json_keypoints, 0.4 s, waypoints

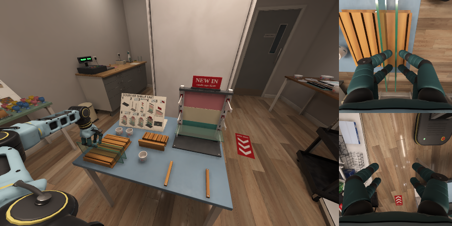R 201 -500 985, 0 0 -100, 0 100 0, 68, tips 19 -42 131, 19 42 131, -19 42 131, -19 -42 131. L 344 666 880, 1 0 -100, -97 -24 -1, 12, tips 19 14 131, 19 -14 131, -19 -14 131, -19 14 131. Base. Head 28 32. Camera 130 43 1399, 75 40 -53, 47 -88 0
{"right": {"points": [200.7, -500.0, 1104.6, 200.4, -543.9, 984.6, 200.7, -455.9, 984.7], "thumb": [18.6, -42.1, 131.3], "index": [18.6, 42.1, 130.8], "middle": [-18.6, 42.4, 131.2], "ring": [-18.6, -42.5, 131.0]}, "left": {"points": [342.5, 666.1, 1000.4, 328.1, 662.4, 880.2, 359.5, 670.0, 880.5], "thumb": [18.6, 14.2, 131.0], "index": [18.6, -14.3, 131.1], "middle": [-18.6, -13.9, 131.1], "ring": [-18.6, 14.0, 131.0]}, "base": [0.0, 0.0, 0.000], "head": [0.489, 0.558]}

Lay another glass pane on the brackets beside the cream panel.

{"right": {"points": [200.7, -500.0, 1104.6, 200.4, -544.1, 984.6, 200.6, -455.7, 984.7], "index": [18.6, 42.5, 130.8], "middle": [-18.6, 42.7, 131.2], "ring": [-18.6, -42.8, 131.0]}, "left": {"points": [344.3, 664.0, 960.9, 327.1, 660.7, 841.0, 358.9, 668.5, 840.7], "thumb": [18.6, 14.5, 131.3], "index": [18.6, -14.7, 131.2], "middle": [-18.6, -14.5, 131.4], "ring": [-18.6, 14.5, 131.3]}, "base": [0.0, 0.1, 0.000]}
